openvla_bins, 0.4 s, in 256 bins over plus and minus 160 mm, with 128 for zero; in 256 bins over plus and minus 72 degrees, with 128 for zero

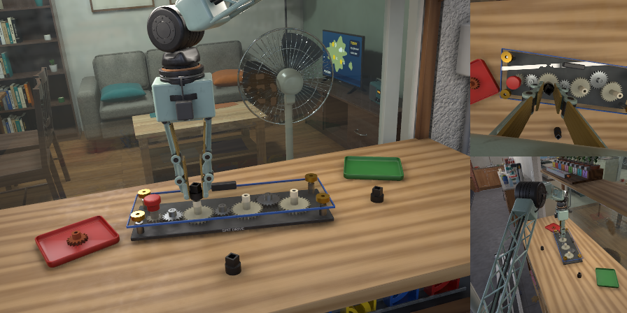R -88 65 967, 7 93 36, 99 -10 4, 28. Base. Camera 495, -7 -93 -36

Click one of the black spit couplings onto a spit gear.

128 134 130 128 128 128 0 128 128 128
